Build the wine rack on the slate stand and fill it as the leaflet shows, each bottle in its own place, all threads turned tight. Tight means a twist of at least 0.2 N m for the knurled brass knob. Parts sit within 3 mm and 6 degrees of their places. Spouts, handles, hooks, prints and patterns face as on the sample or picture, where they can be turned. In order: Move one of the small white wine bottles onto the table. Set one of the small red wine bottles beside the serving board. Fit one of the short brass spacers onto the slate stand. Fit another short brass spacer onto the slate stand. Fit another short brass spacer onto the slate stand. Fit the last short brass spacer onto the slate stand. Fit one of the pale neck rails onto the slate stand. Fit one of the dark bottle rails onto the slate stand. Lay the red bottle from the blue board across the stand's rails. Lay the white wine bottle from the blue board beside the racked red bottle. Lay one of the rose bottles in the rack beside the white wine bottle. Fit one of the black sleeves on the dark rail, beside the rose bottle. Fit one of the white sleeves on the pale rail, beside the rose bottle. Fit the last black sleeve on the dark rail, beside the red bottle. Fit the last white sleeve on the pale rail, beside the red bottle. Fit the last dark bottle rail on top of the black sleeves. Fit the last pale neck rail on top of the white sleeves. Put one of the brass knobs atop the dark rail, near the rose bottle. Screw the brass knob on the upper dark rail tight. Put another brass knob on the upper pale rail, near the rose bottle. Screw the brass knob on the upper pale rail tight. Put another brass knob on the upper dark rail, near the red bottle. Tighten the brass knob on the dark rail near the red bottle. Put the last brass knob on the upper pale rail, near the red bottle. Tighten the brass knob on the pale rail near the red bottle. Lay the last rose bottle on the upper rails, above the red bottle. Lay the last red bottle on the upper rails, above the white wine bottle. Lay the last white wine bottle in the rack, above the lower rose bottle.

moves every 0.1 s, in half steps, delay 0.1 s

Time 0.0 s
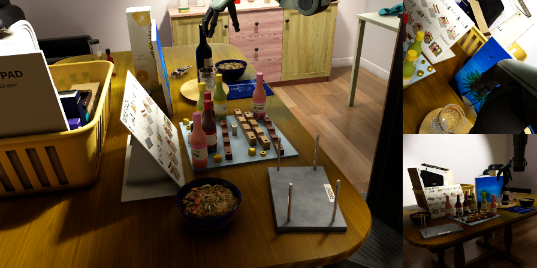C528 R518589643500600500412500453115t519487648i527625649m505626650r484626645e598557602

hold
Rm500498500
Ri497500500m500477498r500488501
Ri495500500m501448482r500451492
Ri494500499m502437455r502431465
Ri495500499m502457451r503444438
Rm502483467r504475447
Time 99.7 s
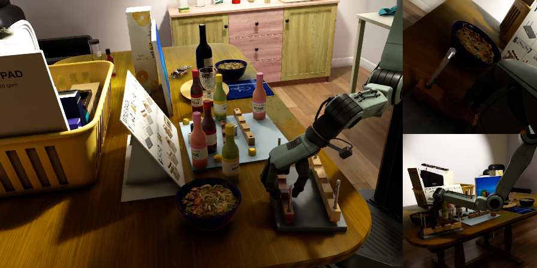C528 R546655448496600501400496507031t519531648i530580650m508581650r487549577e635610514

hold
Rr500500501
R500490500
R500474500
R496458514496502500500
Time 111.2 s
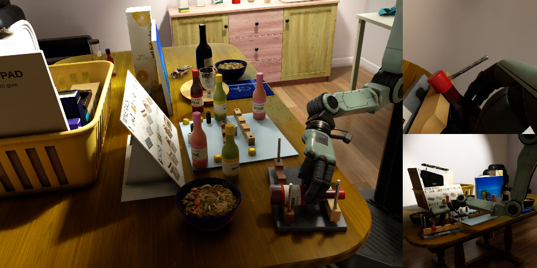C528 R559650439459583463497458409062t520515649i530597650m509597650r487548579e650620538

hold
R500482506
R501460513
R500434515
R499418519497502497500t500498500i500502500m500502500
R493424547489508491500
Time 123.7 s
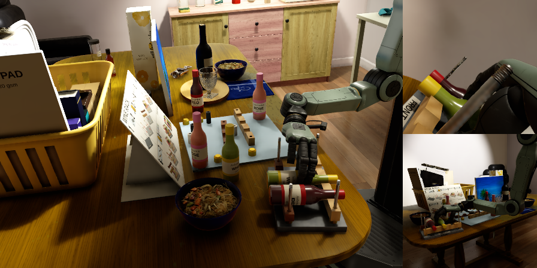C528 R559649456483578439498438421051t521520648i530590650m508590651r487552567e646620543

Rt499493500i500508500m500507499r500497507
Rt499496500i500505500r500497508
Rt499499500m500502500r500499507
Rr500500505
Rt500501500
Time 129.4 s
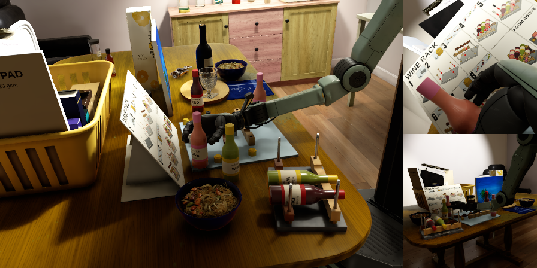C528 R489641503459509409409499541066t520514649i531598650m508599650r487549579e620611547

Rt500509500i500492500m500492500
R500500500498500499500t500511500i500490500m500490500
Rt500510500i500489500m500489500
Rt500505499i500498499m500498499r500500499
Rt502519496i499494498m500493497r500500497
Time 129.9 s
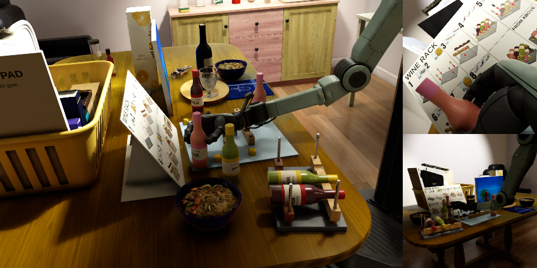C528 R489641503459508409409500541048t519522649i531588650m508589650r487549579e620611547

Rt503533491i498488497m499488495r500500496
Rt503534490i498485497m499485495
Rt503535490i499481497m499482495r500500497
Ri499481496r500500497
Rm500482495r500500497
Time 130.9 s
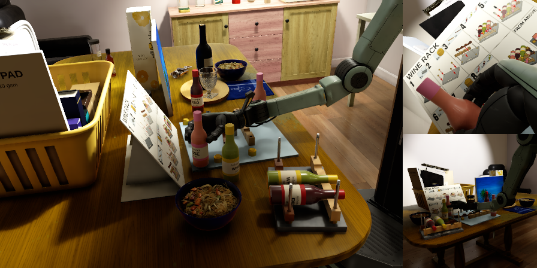C528 R490637503460510409408497540045t519524648i530588650m508589649r487550569e623612547

R546456498516488520500
R555462497520484524500r500502499
R556466495520482526500
R557470493520482526500
R560474492522482526500
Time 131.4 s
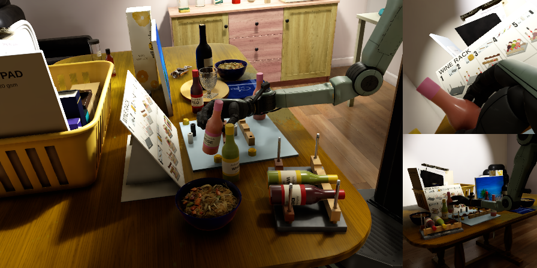C528 R505628502470520407407472524045t519524649i530588650m508589649r487552568e634617549

R558474492522480526500
R557474489520480526500
R558474485520482526500
R557476483522482526500
R556476480522480526500
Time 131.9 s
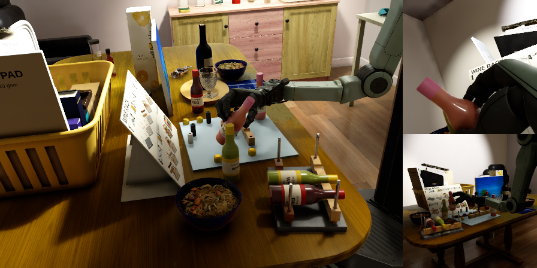C528 R522622498479535408415447499045t519524649i530588650m508589649r487552568e643619550

R555476477520480526500
R552480474519480527500
R551482471519480527500
R551486467520480526500
R550490464520480526500
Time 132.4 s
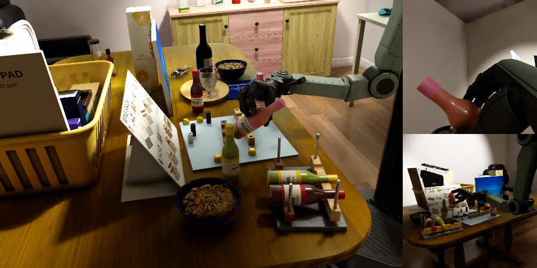C528 R536618491485548414433431473045t520524649i530588650m508588649r487552568e647620549

R548492464517480527500
R543496464517480527500
R542502461520480526500
R541508463520480526500
R540516467517480527500
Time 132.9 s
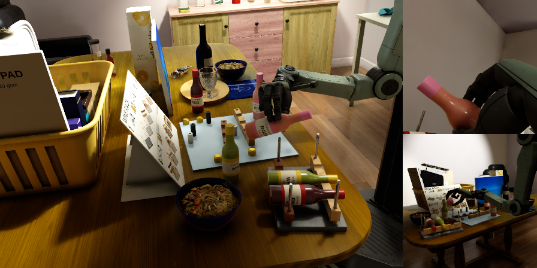C528 R549619480487560421459424449045t520524649i530588650m508588649r487552568e649620548

R538524470517480527500
R538536472520480526500
R535544478518482525500
R530558484515484521500
R525564491514486519500
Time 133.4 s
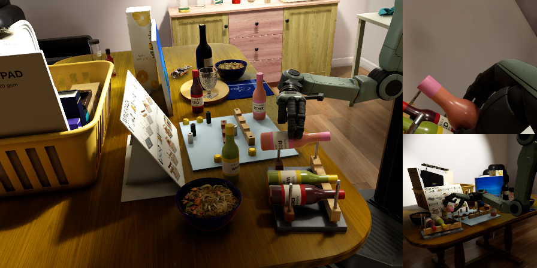C528 R559631474484569430488428432045t521524649i530588650m508588649r487552568e651621547

R516554494508490512500t501537489
R508538497
R502518501502500501500
hold
hold
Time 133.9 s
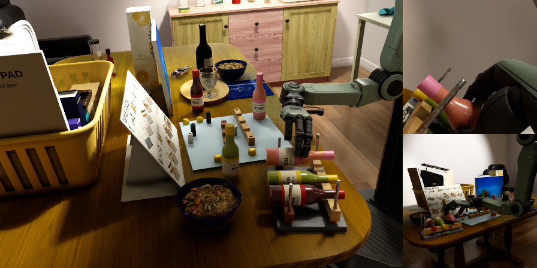C528 R561641473483571432494430428045t521524649i530587650m508588649r487552568e652621547

hold
R498512499501498503500
R498526499500498504500
R498530499500498504500
R500526500500500504500
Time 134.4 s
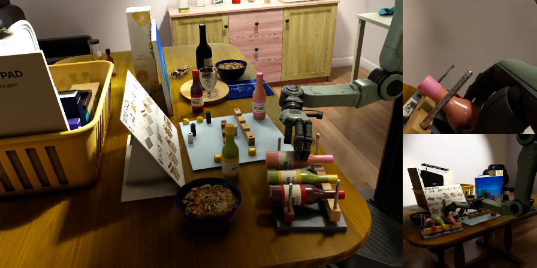C528 R560645473483571432496431428045t520524649i530587650m508588649r487552568e651621547

R500522500
R502518501
Rt500537489
hold
hold
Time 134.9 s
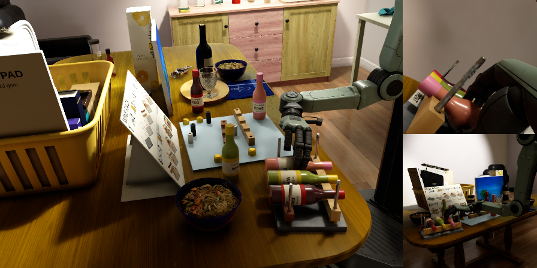C528 R560649473482571432497431428045t520524649i530587650m508588650r487552568e651621547

R500500500t500519496i499491499m500491498
Rt501500500i500499500m500499500
Rt500499500i500501500m500501500
hold
Rt500501500i500501500m500501500
Rt500500499i500501500m500501500
Rt500496500i500505500m500505500r500500501
Rt500492500i500508500m500508500r500498505
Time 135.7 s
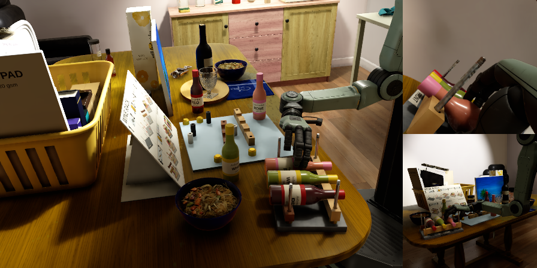C528 R560649473481571432497431428052t520520648i530591650m508592650r487552568e651621547

Rt500494500m500506500r500499506
Rt499498500i500503500m500502500r500499506
Rr500499506
Rr500498505
Rt500501500
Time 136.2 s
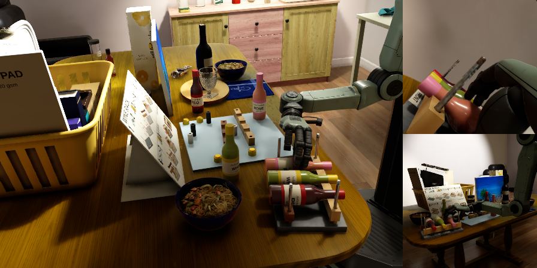C528 R560649473481571432497431428063t519515649i531597650m508597650r487549578e651621547

Rr500499502
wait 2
R500484511
R500466520
R502444520
R500430522501502498500
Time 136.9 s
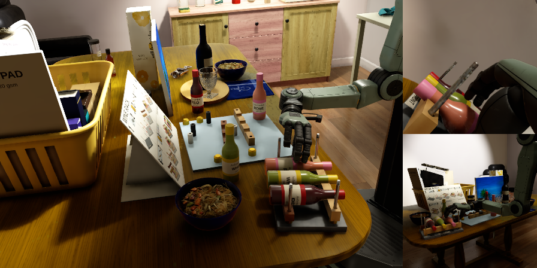C528 R561644476481571432497431428063t519515649i531597650m508597650r487548580e652621548

R484436539503512493500
R470452557505522487500t500502500i500498500m500498500
R462470566506528485500t500505500i500495500m500495500
R458484569507532483500t500508500i500492500m500492500
R457492571509532484500t500510500i500490500m500490500
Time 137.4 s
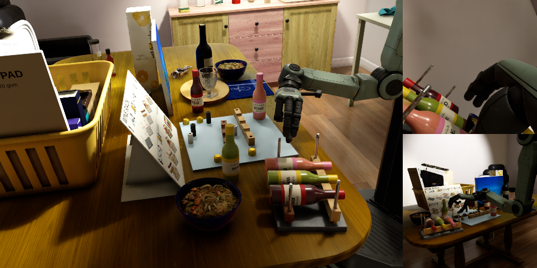C528 R553631490477576439478435427056t519519649i530593650m508593650r487548580e653621549

R458498569509532484500t500511500i500489500m500489500
R458502569509532484500t500510500i500495500m500495500
R456502568509532484500t500503500i500495500m500495500
R456502570509532484500t500503500i500496500
R456504570511534485500t500507498i500496499m500495498r500500499
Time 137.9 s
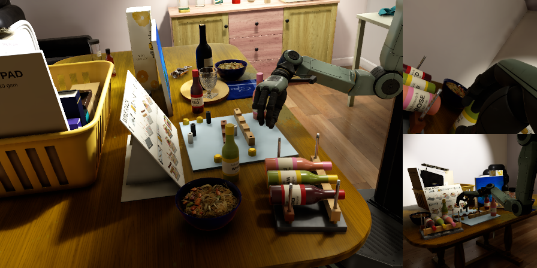C528 R541631510474584453446447435031t520531649i531581650m508581650r487548580e651621551

R456504568511534485500t500501500i500499500m500499500r499500500
R458506569509532484500t500503500i500498500m500498500r500500499
R456506568509532484500t501511497i499494498m500494498r500500497
R456506570511532485500t500499500i500501500m500501500r500500501
R456506568511532485500m500503501
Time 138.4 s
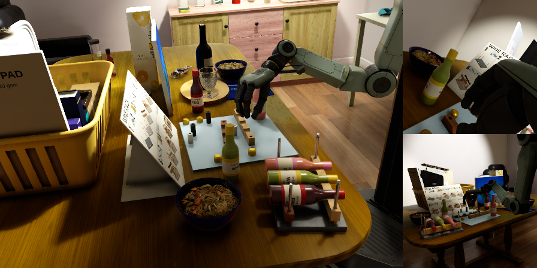C528 R529633530475592468421462452015t520541647i530575648m508575648r486548578e644619553

R456508568511532485500r500500502
R454508570510534487500
R454508568510534487500
R456508568511532485500
R456508568509532484500
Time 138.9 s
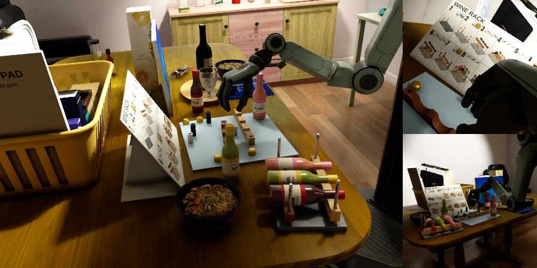C528 R517635551481597483405478477027t519533648i530580650m508579650r486548580e633616556

R454508570509532484500
R454510570511532485500
R454510568510532487500
R454512568510532487500
R459518563510530487500
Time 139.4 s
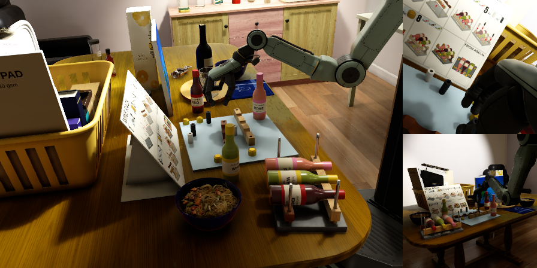C528 R506637569491599493400492504027t519533648i530580650m508579650r486548580e621611559

R464522554509526489500
R474526537508518492500
R486526518503510497500
R496518505
R500506500502500501500
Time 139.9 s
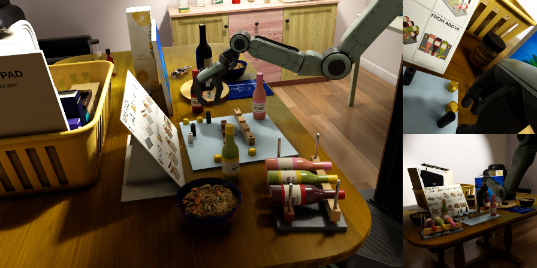C528 R498644582500600499403500524027t519533648i530580650m508579650r486548580e611605562

R501502498
hold
R499502497
R496508488
R494516478
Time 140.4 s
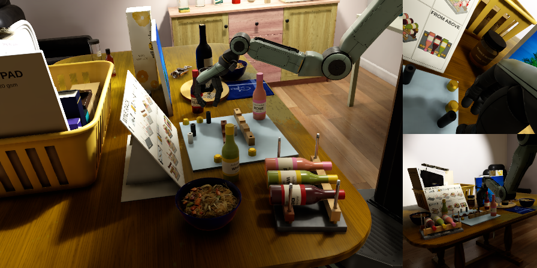C528 R498645582500600500403500524027t519533648i530580650m508579650r486548580e611605561

R494524478
R495530485
R499530493
R501526498
R501516498
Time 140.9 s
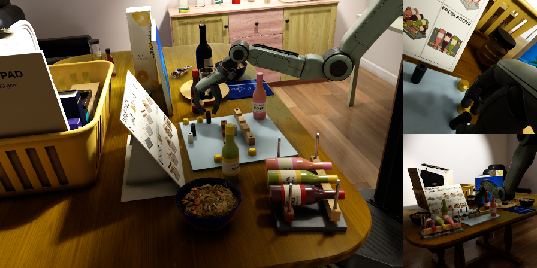C528 R497652578500600500403500524027t519533648i530580650m508579650r486548580e611605559

R500504500
hold
Rt500501500i500499500m500498500
Rt500504500i500496500m500495500
Rm500495500
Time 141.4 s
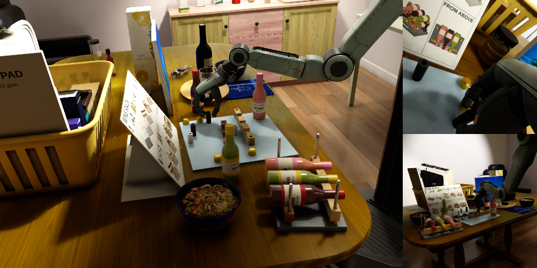C528 R497653578500600500403500524024t519535648i530578650m508577650r486548580e612605559

Rt500504500i500496500m500495500
Rt500503500i500496500m500495500
Rt500503500i500496500m500495500
Rt500503500i500495500m500495500
Rt500499500i500495500m500500499
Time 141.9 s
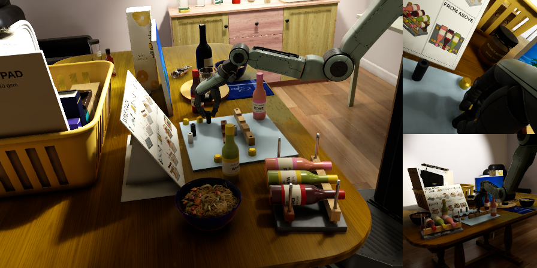C528 R497653578500600500403500524013t520539649i530572650m508570650r486548580e612605559

Ri500495500m500501499
Rt500503499i500500499m500498499
Rt501508498i500500499m500495499r500500498
Rr500500496
Rt500506499i499498500m500497499
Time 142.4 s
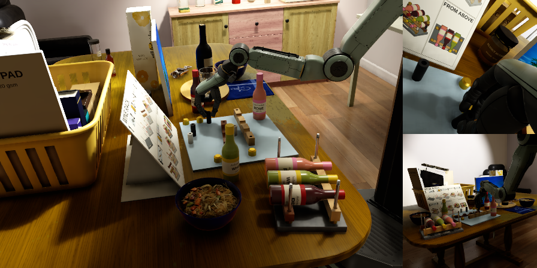C528 R497653578500600500403500524011t520539648i531570650m508569650r486548578e612605559

Rt500506499m500496499r500500496
Rt500507499i499496499r500500497
Rt500507498r500500497
Rt500508498i500497499r500501497
R501498498r500501497
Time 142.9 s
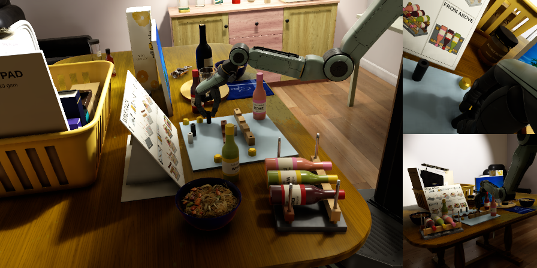C528 R497653578500600500403500524011t520539649i530570650m508569650r486549573e612605559

R505486493m499495498r500501497
R510470482
R523462460r500501498
R537460437
R545462423t500508498i499497499r500501498
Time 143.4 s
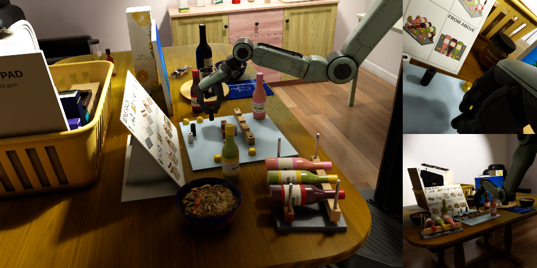C528 R502645569499600500403499524010t520540649i531570650m508569650r486550569e616608556

R551466415t500509497i499496498m500495497r500501499
R551468413t500510497m500494497
R551468413
R552468411m500495498
R552470411
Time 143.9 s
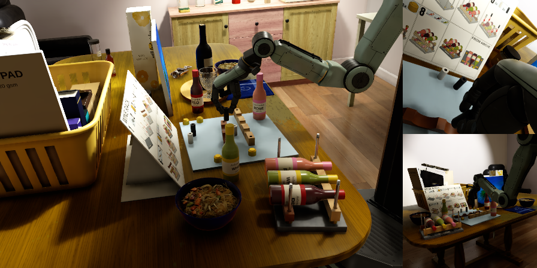C528 R516636545499600500403499524010t520540648i531569649m508569650r486551568e626614547

R552470411
R552468411
R552470411
R552470411
R550470410
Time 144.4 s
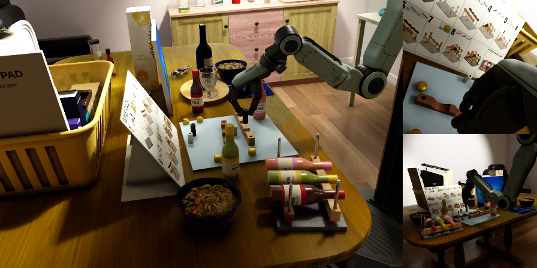C528 R529628524499600500403499524010t520540648i531570649m508569650r486551568e631615541

R550470410
R552470411
R552472411t499509497m500494497
R548476416
R542482424
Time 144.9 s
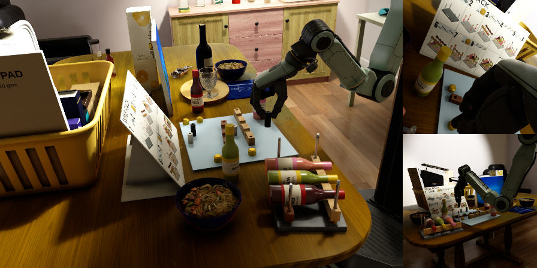C528 R544620499499600500403499524010t520540648i531569649m508568650r486551568e634615532

R531496446
R518508468
R508510486
hold
hold
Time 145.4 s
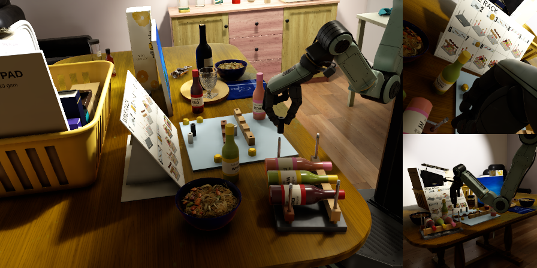C528 R550620489500600500403500524010t520540648i531569649m508568649r486551568e636615527

hold
R495500487503500499500
R491502475504500500500
R492506477504500500500
R496512488504500502500
R500516496t498510498i500497500
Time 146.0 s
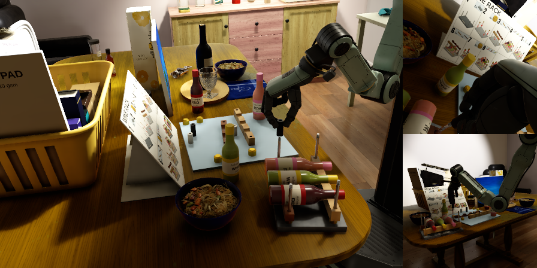C528 R548621485500600503403499524010t520540648i531569649m508568649r486551568e634613524

R500518500
R500526500
R500538500
R500552500
R500560500
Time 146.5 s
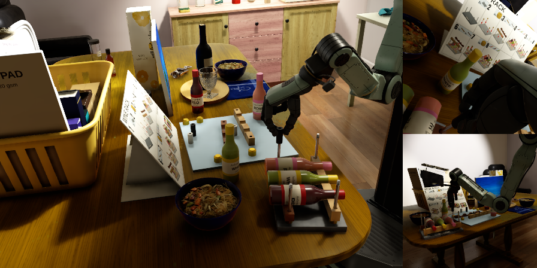C528 R548629485500600504403499524010t519540649i531569650m508568649r486551568e638615527

R500554500
R502544501
R500532500
R500522500
R500510500
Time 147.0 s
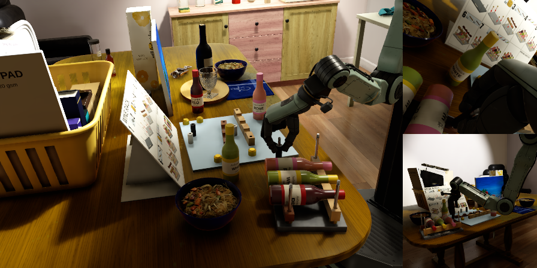C528 R548642485500600504403499524010t519540649i531569650m508568649r486551568e641617530

R500504500
hold
Rt500510497
hold
Rt500507498i499498499m500496498
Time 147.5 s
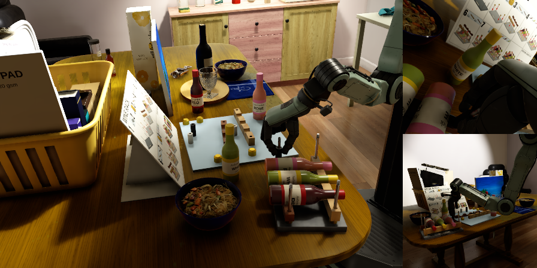C528 R548643485499600504403499524009t520540649i531569650m508568649r486551568e642617530

Rt500502500i500499500m500498500
Rt499500500i500501500m500501500
Rt499499500
Ri500501500m500501500
Rt500499500i500501500m500501500
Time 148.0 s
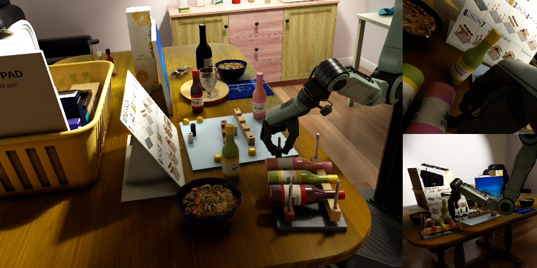C528 R548643485499600504403499524013t519538649i531571650m508570650r486551568e642617530

Rt500497500i500503500m500503500
Rt500494500i500507500m500508500r500499503
Rt500496500r500498507
Rr500497508
Rt500501500r500499507
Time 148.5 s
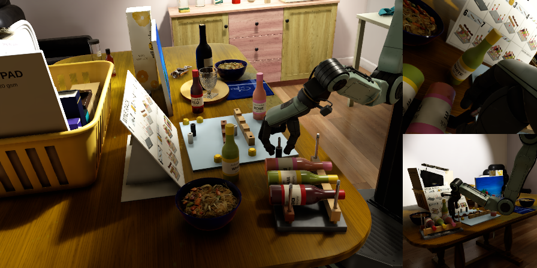C528 R548643485499600504403499524025t519533649i531577650m508578650r486549573e642617530

Rr500500505
Ri499500500r500500503
hold
hold
R500482500
R500462500
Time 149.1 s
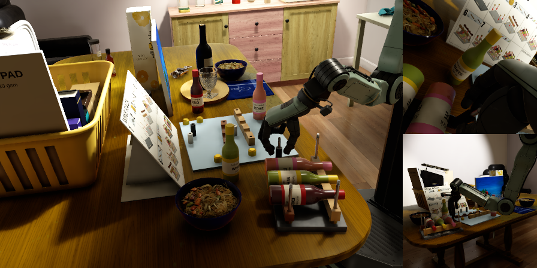C528 R548642485500600504403499524025t519534649i530578650m508578650r486548579e641617529

R498444504500502500500
R497438512500504500500t500499500i500501500
R488456534500514500500m500501500
R480482559498524499500
R472500577498532499500
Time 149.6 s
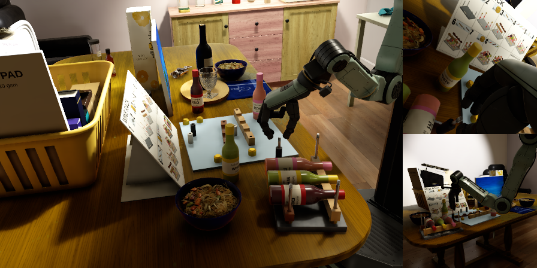C528 R547630490499600503405498532026t519533649i530579650m508579650r486548579e637615528

R471510585500536500500
R469514585500536500500
R469516585500536500500
R469518585500536500500
R468520586500536500500
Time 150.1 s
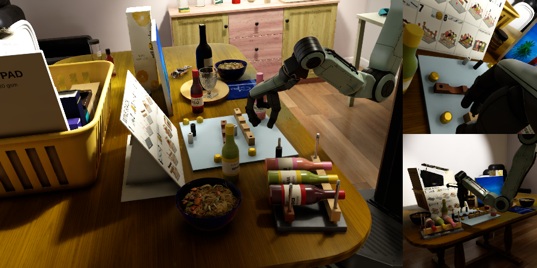C528 R539632511500600501419500559027t519533649i530579650m508579650r486548579e633615532

R468520586500536500500
R468520586501536503500
R467520584501536503500
R470524583499536502500
R472528577500534500500
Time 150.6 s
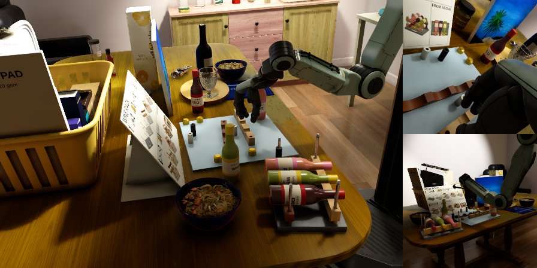C528 R529639537500600500447500585027t519533649i530579650m508579650r486548579e625612537

R475530565500528500500
R484532543502518501500
R492528520502508501500
R498516506
hold
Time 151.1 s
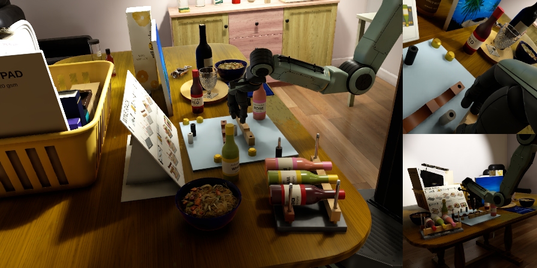C528 R525647550501600500464501593027t519533649i530579650m508579650r486548579e621611540

hold
R500500500
R498502499
R489508495
R477514493499502502500
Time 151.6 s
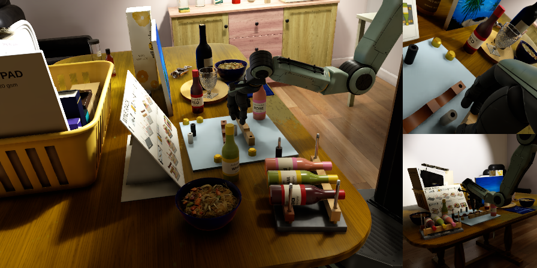C528 R524648550500600500464500593027t519533649i530579650m508579650r486548579e620611540

R479524493
R487530495
R494530498
R500526500
R500516500
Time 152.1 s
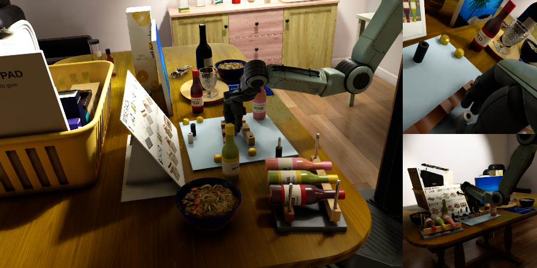C528 R520655549500600500465500594027t519533649i530579650m508579650r486548579e619610539

hold
R500498500
Rt500504500i500497500m500498500
Rt500507500i500494500m500495500
Rt500507500i500494500m500495500
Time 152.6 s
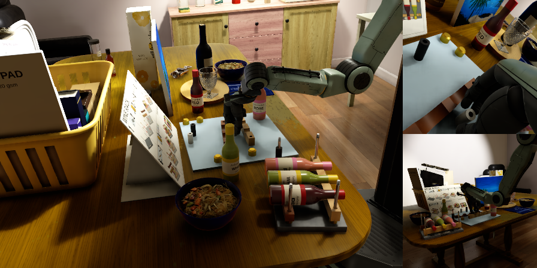C528 R520656549500600500465500594020t519537649i530576650m508577650r486548579e619610539

Rt500506500i500494500m500495500
Rt500506500i500494500m500495500
Rt500501499i500498499m500495500
Rt501504498i500497499m500499499
Rt501509497i499496498m500498498r500500499
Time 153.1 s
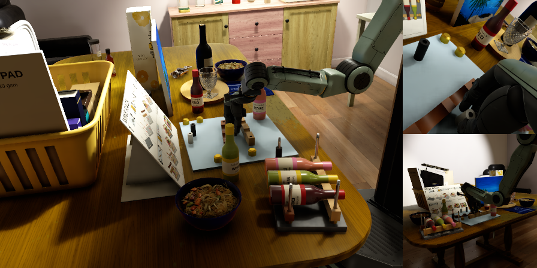C528 R520656549500600500465500594012t519540649i531571650m508571650r486548579e619610539

Rt501513497i499495499m499497498r500500496
Rt501510498m499497499
Rr500500496
Ri499494498r500500497
Rr500500497
